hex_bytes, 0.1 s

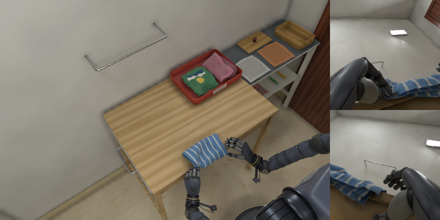R 227 1294 654, -91 14 38, -9 -99 14, 72, tips 15 4 124, 21 90 125, 4 91 125, -13 91 122, -27 90 109. L 62 1267 549, 16 9 98, 7 99 -10, 0, tips 3 -54 117, 20 -35 116, 7 -46 63, -10 -43 56, -22 -42 51. Base. Camera 2099, -7 81 58, 100 8 0

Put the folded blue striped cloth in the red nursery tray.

8358028368008008003628007F480080080080080080080080080B7F3800800800800800800800800800FFF800800800800800800800800800800800800800800800800800800
